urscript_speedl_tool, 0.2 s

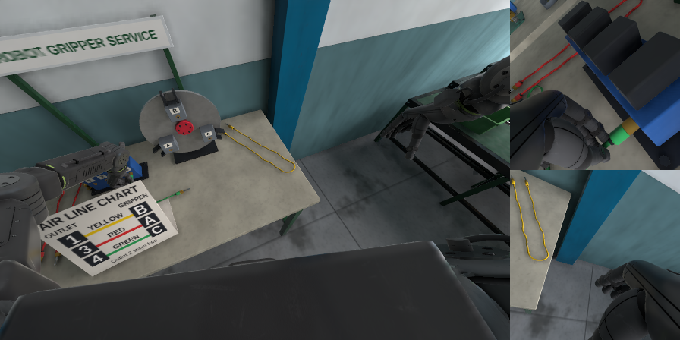R 351 321 280, -11 95 -30, 4 30 95, 81, tips 13 -10 103, 18 89 104, 3 90 105, -11 90 102, -24 88 86. L -538 643 348, 16 98 14, 91 -20 35, 2, tips 12 -31 105, 20 -46 106, 5 -45 106, -8 -36 48, -19 -35 43. Base. Camera 702, 0 85 53, 100 0 0

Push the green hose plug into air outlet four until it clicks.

speedl(in_tool([0.000, 0.000, 0.000, 0.00, 0.00, 0.00]), a=5) # right
rq_move(0) # right
set_thumb([0.000, 0.000, 0.000]) # right
set_index([0.000, 0.000, 0.000]) # right
set_middle([0.000, 0.000, 0.000]) # right
set_ring([0.000, 0.000, 0.000]) # right
set_little([0.000, 0.000, 0.000]) # right
speedl(in_tool([-0.003, 0.000, -0.061, 0.00, 0.00, 0.00]), a=5) # left
rq_move(181) # left
set_thumb([-0.008, 0.126, 0.028]) # left
set_index([0.008, -0.087, 0.013]) # left
set_middle([0.005, -0.085, 0.015]) # left
set_ring([0.000, 0.003, 0.016]) # left
set_little([-0.001, 0.004, 0.025]) # left
set_base([-0.001, -0.001, 0.00])
